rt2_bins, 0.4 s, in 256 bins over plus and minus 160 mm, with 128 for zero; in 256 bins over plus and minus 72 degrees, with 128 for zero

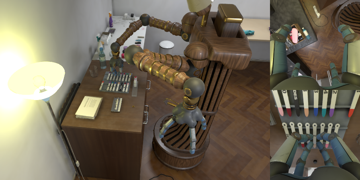R 693 -134 902, 0 0 -100, 73 -68 0, 25, tips 0 -22 179, 22 0 179, 0 22 179, -22 0 179. L 162 734 1255, 0 0 -100, 34 -94 0, 195, tips 0 110 179, 110 0 179, 0 -110 179, -110 0 179. Base. Camera 311 1361 2062, 10 -74 -67, -99 -14 0

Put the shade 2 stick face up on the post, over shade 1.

0 127 128 122 128 128 127 222 128 128 128 128 128 128 128 128 128 128 128 128 128 128 128 128 128 128 0 128 128 128 128 128 128 128 128 128 128 128 128 128 128 128
